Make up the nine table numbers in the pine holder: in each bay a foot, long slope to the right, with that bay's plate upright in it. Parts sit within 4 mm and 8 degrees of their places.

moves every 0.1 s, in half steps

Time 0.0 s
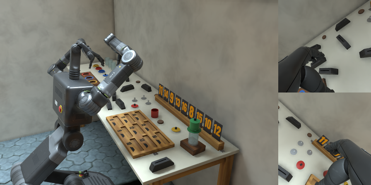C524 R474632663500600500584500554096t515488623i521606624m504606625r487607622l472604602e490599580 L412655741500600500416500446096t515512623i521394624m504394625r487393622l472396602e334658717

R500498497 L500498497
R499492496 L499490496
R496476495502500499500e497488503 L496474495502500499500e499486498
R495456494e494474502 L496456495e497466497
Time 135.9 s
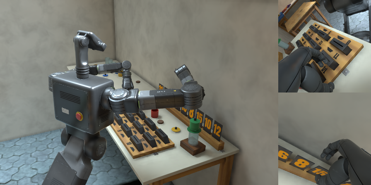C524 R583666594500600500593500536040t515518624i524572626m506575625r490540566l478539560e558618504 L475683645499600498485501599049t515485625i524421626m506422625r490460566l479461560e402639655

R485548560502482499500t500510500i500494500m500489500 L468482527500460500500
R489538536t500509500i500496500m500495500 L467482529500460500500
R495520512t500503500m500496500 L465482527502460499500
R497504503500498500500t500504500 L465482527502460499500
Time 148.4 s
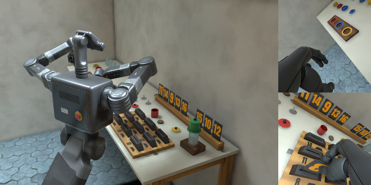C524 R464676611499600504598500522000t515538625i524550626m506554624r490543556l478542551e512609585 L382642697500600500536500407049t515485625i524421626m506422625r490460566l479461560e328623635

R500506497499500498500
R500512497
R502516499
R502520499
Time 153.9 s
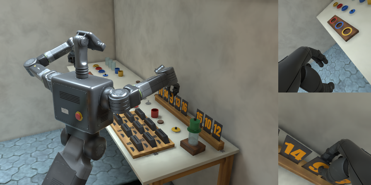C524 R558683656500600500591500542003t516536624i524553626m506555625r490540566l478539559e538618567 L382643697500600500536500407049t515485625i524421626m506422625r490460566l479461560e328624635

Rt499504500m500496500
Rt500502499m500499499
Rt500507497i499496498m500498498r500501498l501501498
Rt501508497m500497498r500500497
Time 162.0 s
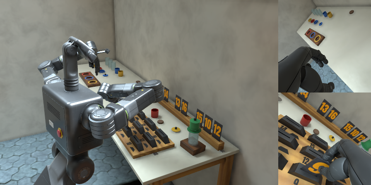C524 R479682577509600505593490536000t515538624i524551626m507553625r489543556l478542551e517620524 L425643664500600500508500400049t515485625i524421626m506422625r490460566l479461560e356623621

hold
R500504497
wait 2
Rt502506498i499497499m499497499
Rt501502500i500499500m500499500
Rt500499500i500501500m500501500
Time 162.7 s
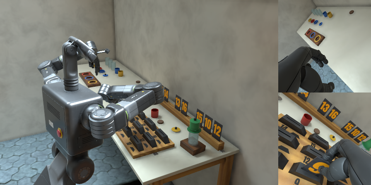C524 R479683577509600505593490536000t515537624i524552626m506553626r489543556l478542551e517623524 L425643664500600500508500400049t515485625i524421626m506422625r490460566l479461560e356623621

Ri500501500m500501500
Rt500498500i500503500m500502500
R500494497t500498500i500503500m500503500
R500478497t500494500i500508500m500507500r500499501l500499501
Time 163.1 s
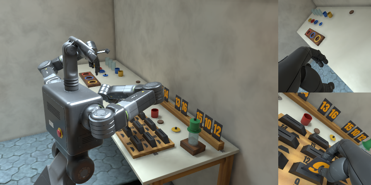C524 R479683577509600505593490536005t515535624i524555626m506556626r489543556l478542551e517623524 L425643664500600500508500400049t515485625i524421626m506422625r490460566l479461560e356623621

R503462497t500491500i500513501m500511500r500499502
R512444495t500494500i500510500m500509500r500498506l501498505
R527434495r500499504l501499504
R559446492i500501499r501497504l500500504e535452457
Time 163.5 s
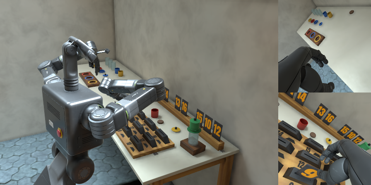C524 R483672577509600505593490536022t515528624i524565626m506565626r490541561l478540555e519617521 L425643664500600500508500400049t515485625i524421626m506422625r490460566l479461560e356623621

R593468489498500501500r500499505l501500504e545436438
R612484486498498504500l501499504e549444424
R616490485e552466419
R615496486500498503500
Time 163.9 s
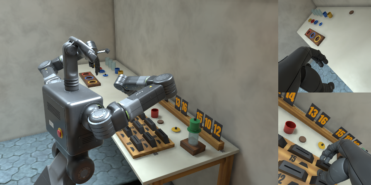C524 R505669574507600504593493537022t515528624i524565625m506566626r490540565l479539559e529607506 L426642664500600500508500400049t515485625i524421626m506422625r490460566l479461560e356623621

R615500486498498501500r500500501
R615498486498498501500
R615498486e536518435
R613498485500498503500e530522437
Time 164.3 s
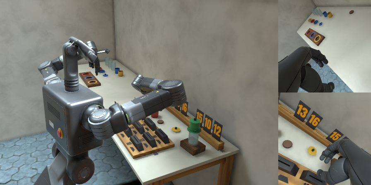C524 R528669572505600503592494538022t515528624i524565625m506566626r490540566l479539559e537609492 L425643664500600500508500400049t515485625i524421626m506422625r490460566l479461560e356624621

R613498485e524520445
R615496486500498503500
R613500485
R613498485498498501500
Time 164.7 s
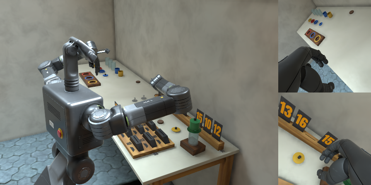C524 R551669570503600502592497539022t515528624i524565625m506566626r490540566l479539559e542613482 L426642664500600500508500400049t515485625i524421626m506422625r490460566l479461560e356624621

R613498485498498501500
R615498486
R612498486501498502500
R612498486500498503500
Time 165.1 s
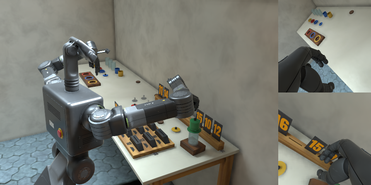C524 R575669568501600501591499541022t515528624i524565625m506566626r490540566l479539559e543615477 L426643664500600500508500400049t515485625i524421626m506422625r490460566l479461560e356624621

R615500486
R610506487
R605514487500498500500
R573538490
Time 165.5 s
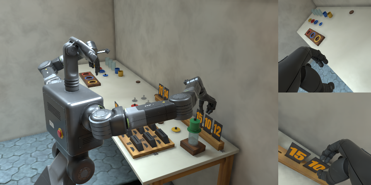C524 R597672565500600500591500542022t515528624i524565625m506566626r490540566l479539559e543619481 L426643664500600500508500400049t515485625i524421626m506422625r490460566l479461560e356624621

R542556493
R514560498
R503548497
R499526498
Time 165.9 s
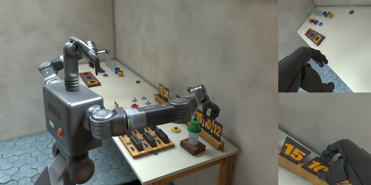C524 R600683565500600500591500542022t515528624i524565625m506566626r490540566l479539559e543625483 L426643664500600500508500400049t515485625i524421626m506422625r490460566l479461560e356624621

hold
R500498497
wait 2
Rt500505500i500495500m500494500
hold
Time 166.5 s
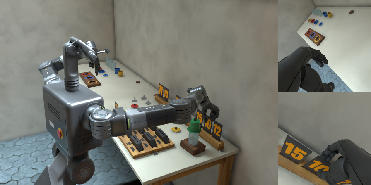C524 R600683565500600500591500542018t515530625i524563626m506563626r490540566l479539559e543626483 L425643664500600500508500400049t515485625i524421626m506422625r490460566l479461560e356624621

Rt500505500i500495500m500494500
Rt500505500i500495500m500494500
Rt500504500i500495500m500494500
Rt500505500i500494500m500494500
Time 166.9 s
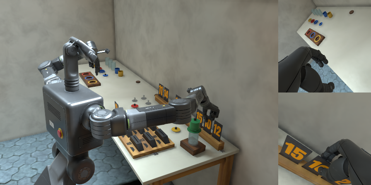C524 R600683565500600500591500542007t515535625i524558626m506556626r490540566l479539559e543626483 L425643664500600500508500400049t515485625i524421626m506422625r490460566l479461560e356624621

Rt500505500i500494500m500494500
Rt500505500i500494500
R500488497t500502499i500499499m500498499
R500472497t500506497i499498498m499497497r500501499l500500499
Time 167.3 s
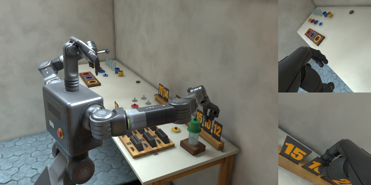C524 R600682565500600500591500542000t515537625i524553626m507553626r490540566l479539559e543626483 L426643664500600500508500400049t515485625i524421626m506422625r490460566l479461560e356624621

R493452498t501510496i499497498m499496497r500500497l501500497
R480438498i499497499
R455440499t501508498r500500497
R419452501i499496499r500500497l501500497
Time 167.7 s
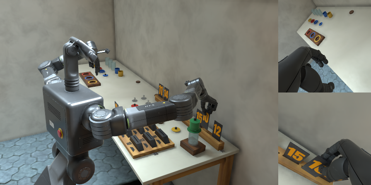C524 R594671565500600501591500542000t515539624i524554625m506553625r490540563l479539557e543620481 L426643664500600500508500400049t515485625i524421626m506422625r490460566l479461560e356624621

R393472502
R386486502500500497500i499496498r500500497
R384496502r500501497l500500498
R382500501
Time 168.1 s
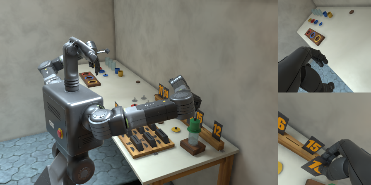C524 R574669566502600501591498542000t515539624i524553625m506553625r490540560l479539554e543616476 L425642664500600500508500400049t515485625i524421626m506422625r490460566l479461560e356624621

R381500496
R382498491500500500500r500501498l500501499e495480507
R382498485
R384498478502500499500
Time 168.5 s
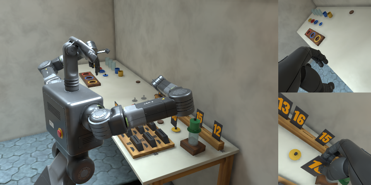C524 R547669564503600501591497542000t515539624i524553625m506553625r490541557l479540552e543612476 L425642664500600500508500400049t515485625i524421626m506422625r490460566l479461560e356624621

R387500473t500508497r500501499l500501499
R388500467
R388500461
R389498456500500500500r499501499l500501499
